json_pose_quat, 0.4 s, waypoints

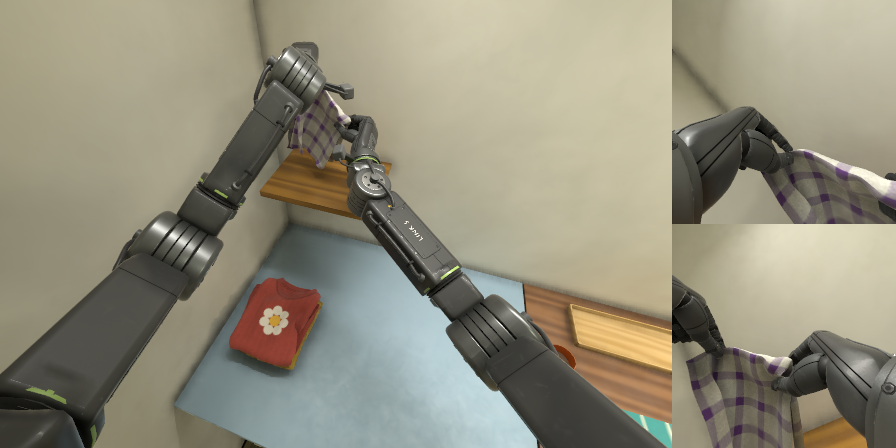R 740 51 497, 73 68 -9, 65 -64 42, 0, tips 11 30 106, 15 43 105, 2 41 106, -11 39 103, -24 40 92. L 767 116 573, 66 8 -74, -74 -8 -67, 0, tips 10 -34 104, 14 -45 105, 5 -37 54, -8 -36 48, -19 -35 43. Base. Camera 137 8 810, 69 6 -72, 9 -100 0
{"right": {"position": [0.740, 0.051, 0.497], "rotation": [0.106, -0.612, -0.412, -0.667], "gripper": 0.000, "thumb": [0.011, 0.030, 0.106], "index": [0.015, 0.043, 0.105], "middle": [0.002, 0.041, 0.106], "ring": [-0.011, 0.039, 0.103], "little": [-0.024, 0.040, 0.092]}, "left": {"position": [0.767, 0.116, 0.573], "rotation": [0.267, -0.697, 0.622, -0.237], "gripper": 0.000, "thumb": [0.010, -0.034, 0.104], "index": [0.014, -0.045, 0.105], "middle": [0.005, -0.037, 0.054], "ring": [-0.008, -0.036, 0.048], "little": [-0.019, -0.035, 0.043]}, "base": [0.000, 0.000, 0.000]}

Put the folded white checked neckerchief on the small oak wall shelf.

{"right": {"position": [0.799, -0.017, 0.513], "rotation": [0.041, -0.683, -0.500, -0.531], "thumb": [0.014, 0.050, 0.098], "index": [0.016, 0.032, 0.101], "middle": [0.003, 0.035, 0.103], "ring": [-0.011, 0.039, 0.102], "little": [-0.023, 0.041, 0.092]}, "left": {"position": [0.825, 0.088, 0.535], "rotation": [0.262, -0.587, 0.700, -0.311], "thumb": [0.013, -0.041, 0.102], "index": [0.015, -0.039, 0.103], "ring": [-0.008, -0.035, 0.047], "little": [-0.018, -0.034, 0.043]}}
